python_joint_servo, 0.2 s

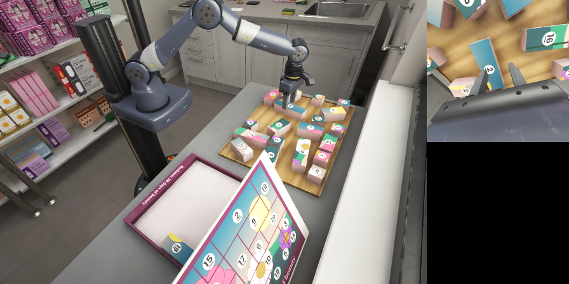R joints -26 62 49 0 69 36, 609 270 74, 0 -1 -100, -18 -98 1, 48. Torso joints 556. Base. Camera 843 -542 653, -46 55 -69, 82 56 -10
arm.servo_j([-0.457, 1.088, 0.850, -0.002, 1.207, 0.636])
arm.gripper.move(0.048)
torso.move(0.556)
base.move(0.000, 0.000, 0.000)

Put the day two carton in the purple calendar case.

arm.servo_j([-0.488, 1.121, 0.794, -0.003, 1.224, 0.674])
